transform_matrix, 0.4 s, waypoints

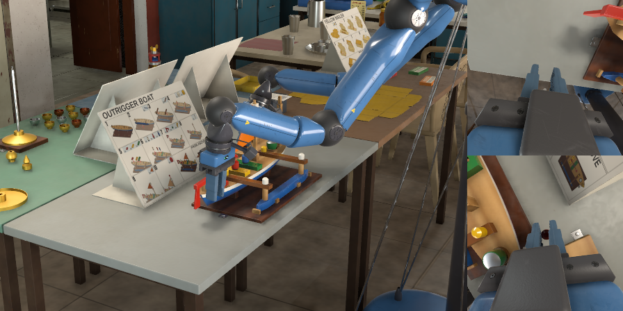R 607 156 85, 15 48 -87, 96 -29 0, 17. L 402 660 129, 9 0 -100, -1 -100 0, 24. Base. Camera -560 2189 901, 48 -81 -35, -86 -51 0
right matrix: 0.252 0.956 0.149 0.607 0.829 -0.293 0.477 0.156 0.500 0.004 -0.866 0.085; gripper: 0.017
left matrix: 0.996 -0.007 0.086 0.402 -0.007 -1.000 0.001 0.660 0.086 -0.001 -0.996 0.129; gripper: 0.024
base: 0.000 0.000 0.000

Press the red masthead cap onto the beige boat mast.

right matrix: 0.353 0.913 0.206 0.578 0.802 -0.408 0.436 0.191 0.482 0.011 -0.876 0.233; gripper: 0.008
left matrix: 0.996 -0.007 0.086 0.402 -0.007 -1.000 0.001 0.660 0.086 -0.002 -0.996 0.129
